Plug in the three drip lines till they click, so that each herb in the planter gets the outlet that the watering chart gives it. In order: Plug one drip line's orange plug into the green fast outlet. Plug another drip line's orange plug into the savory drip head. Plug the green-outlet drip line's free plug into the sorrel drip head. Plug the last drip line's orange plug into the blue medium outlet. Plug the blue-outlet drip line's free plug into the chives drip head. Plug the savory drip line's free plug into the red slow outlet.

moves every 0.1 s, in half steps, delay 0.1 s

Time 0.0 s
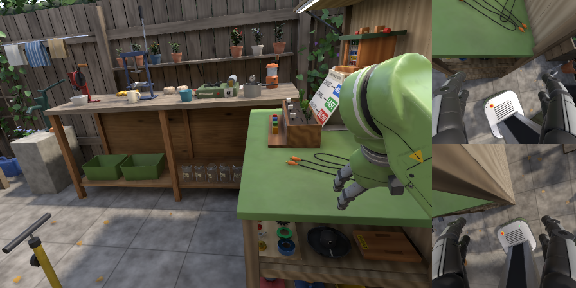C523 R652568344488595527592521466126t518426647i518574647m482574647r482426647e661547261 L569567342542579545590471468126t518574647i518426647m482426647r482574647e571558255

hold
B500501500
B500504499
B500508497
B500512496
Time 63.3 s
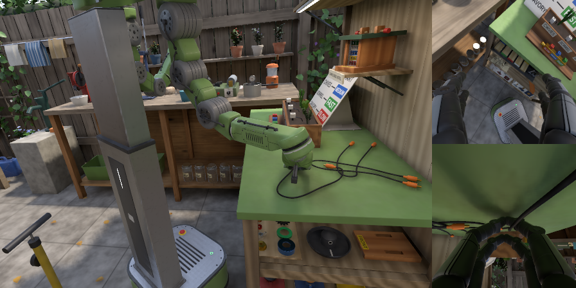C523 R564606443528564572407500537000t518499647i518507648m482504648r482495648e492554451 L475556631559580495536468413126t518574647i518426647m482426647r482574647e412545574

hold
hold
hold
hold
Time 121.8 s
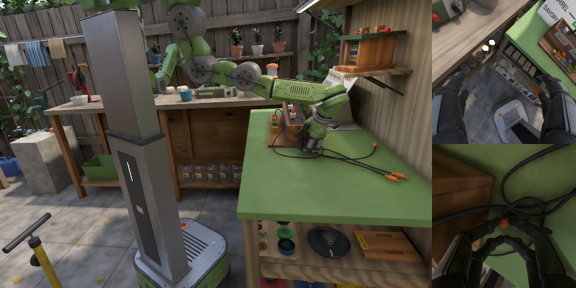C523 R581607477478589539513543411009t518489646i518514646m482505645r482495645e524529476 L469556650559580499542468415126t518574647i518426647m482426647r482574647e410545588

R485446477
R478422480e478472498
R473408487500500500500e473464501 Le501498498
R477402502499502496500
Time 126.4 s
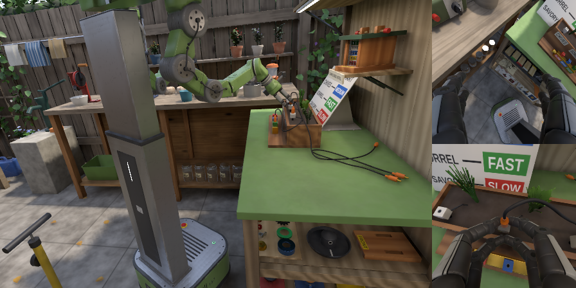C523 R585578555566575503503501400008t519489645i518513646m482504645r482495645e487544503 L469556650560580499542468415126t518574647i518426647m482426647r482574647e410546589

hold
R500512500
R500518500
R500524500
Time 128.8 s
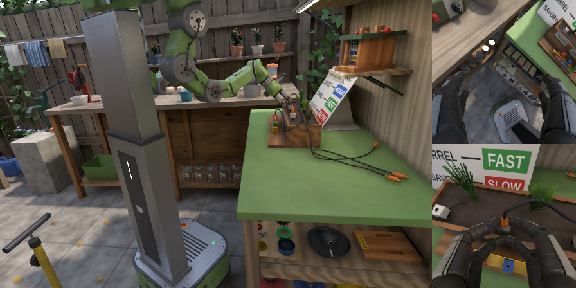C523 R585579555565576503503501400008t518490645i518514645m482504645r482495645e487544503 L469556650559580499542468415126t518574647i518426647m482426647r482574647e410546588

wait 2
R498504499
hold
Rt500522488i500467481m500470480r500530480
R499504498t500508497i500488496m500489495r500511495
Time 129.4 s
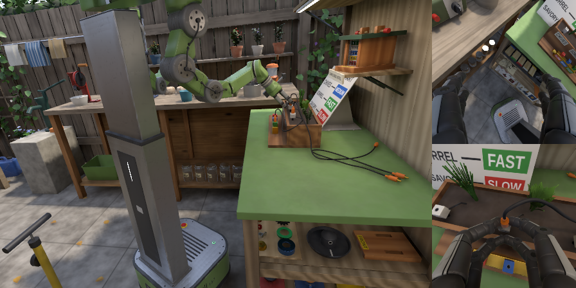C523 R585579555566575503503501400009t519489645i518514645m482505645r482495645e487545502 L469556650559580499542468415126t518574647i518426647m482426647r482574647e410546589

Rt500499500i500500501m500501500r500499500
Rt500499500i500501500
Rt500499499i500501499m500501499r500499499
Rt500498499i500501499m500501499r500499499
Rt500494500i500505500m500507500r500493500
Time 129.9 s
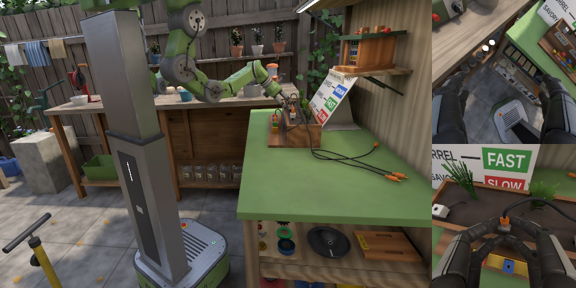C523 R585580555566575503503501400014t519487645i518516646m482507645r482492645e487545502 L469556650559580499542468415126t518574647i518426647m482426647r482574647e410546589

Rt500492501i500507501m500511501r500489501
Rt500495502i500505501m500510502
Ri500501500m500507501r500493501
R496496499i500498500
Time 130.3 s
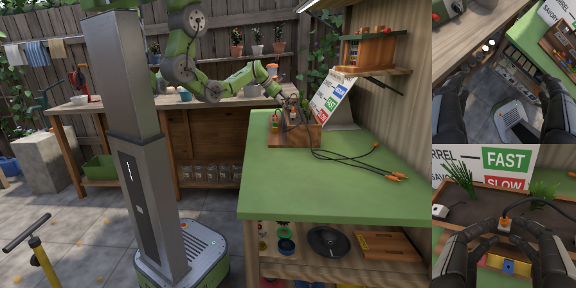C523 R585580555566575503503501400026t519480647i518522646m482518646r482482646e487545502 L469556650559580499542468415126t518574647i518426647m482426647r482574647e410546588

R492488498r500498501
R484476498
R476462498
R470452496
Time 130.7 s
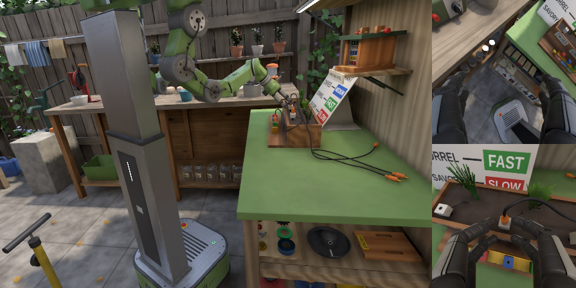C523 R582576555566575503503501400024t519480647i518520646m482519646r482480647e485544501 L469556650559580499542468415126t518574647i518426647m482426647r482574647e410546588

R470446488489492501500
R475444479476486504500
R483448471465478505500
R493452465458472510500
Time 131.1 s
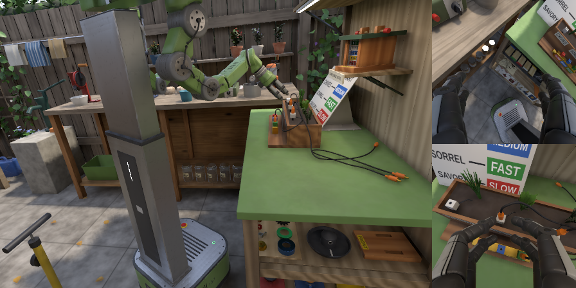C523 R576564551564577498513487402024t519480647i518520646m482520646r482480647e484540501 L469556650560580499542468415126t518574647i518426647m482426647r482574647e410546589

R501456457455470513500
R506458452453470514500
R508462446455470515500
R511466443456470517500
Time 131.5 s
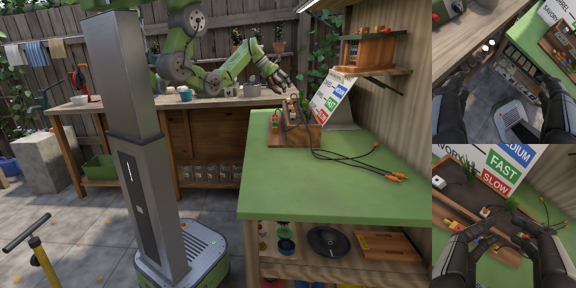C523 R577555541558580486537458417024t519480647i518520646m482520646r482480647e487536503 L469556650559580499542468415126t518574647i518426647m482426647r482574647e410546589

R512470437456470519500
R516474432458470520500
R517478426459468520500
R519484420459466520500
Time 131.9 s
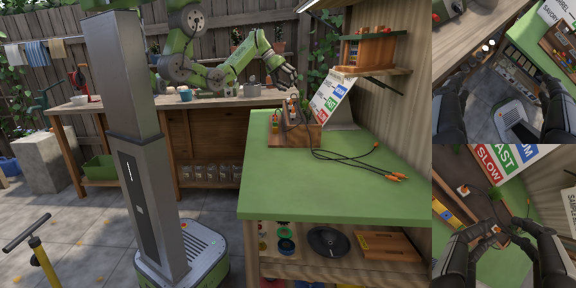C523 R581550524551582472564443449024t519480647i518520646m482520646r482480647e491533504 L469556650559580499542468415126t518574647i518426647m482426647r482574647e410546588

R521490412459466520500
R522496409461466521500
R520502402462464519500
R517506397462460517500
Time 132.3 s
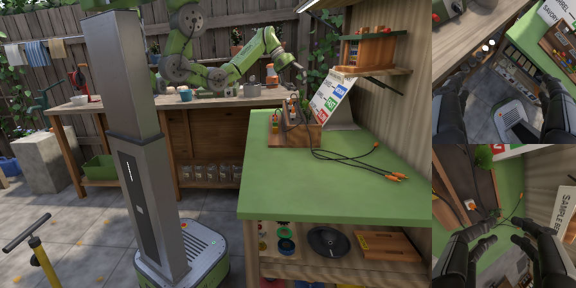C523 R586549504547579462582444485024t519480647i518520646m482520646r482480647e493534501 L469556650559580499542468415126t518574647i518426647m482426647r482574647e410546588

R513512390463460515500
R511514387463460513500
R514516386463460513500
R518516385465462516500
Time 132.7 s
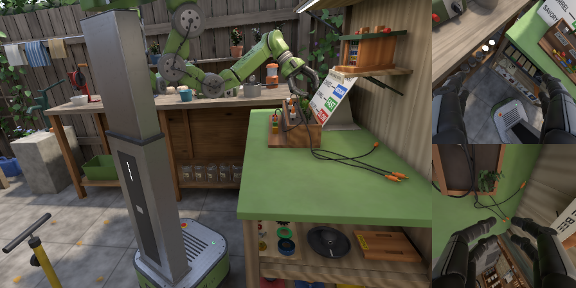C523 R589552483551575457586453520024t519480647i518520646m482520646r482480647e489539495 L469556650560580499542468415126t518574647i518426647m482426647r482574647e410546589

R524518386465464516500
R533518389464464517500
R545516394466466520500
R554516398467468522500
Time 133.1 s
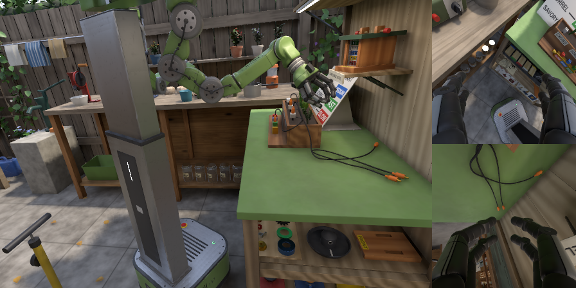C523 R596556459552571453582475551024t519480647i518520646m482520646r482480647e493542491 L469556650560580499542468415126t518574647i518426647m482426647r482574647e410546589

R562516405469470523500
R566514414474474520500
R560510429482482514500
R548506444490490508500
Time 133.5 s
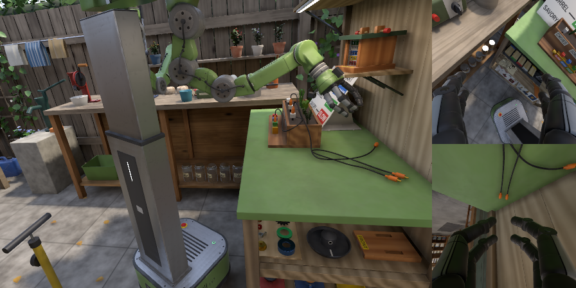C523 R611560439550570449572499569024t519480647i518520646m482520646r482480647e506540486 L469556650559580499542468415126t518574647i518426647m482426647r482574647e410546589

R527502470
hold
hold
hold
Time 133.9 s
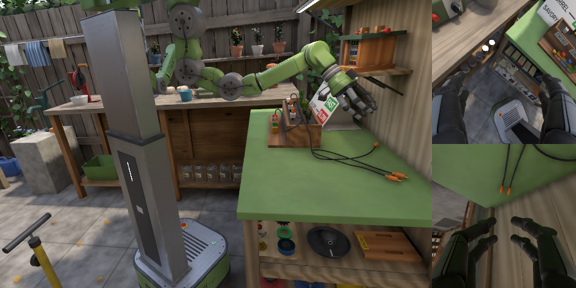C523 R613560436550570448572500570024t519480647i518520646m482520646r482480647e510539484 L469556650559580499542468415126t518574647i518426647m482426647r482574647e410546589

hold
hold
R500500500
R500500500
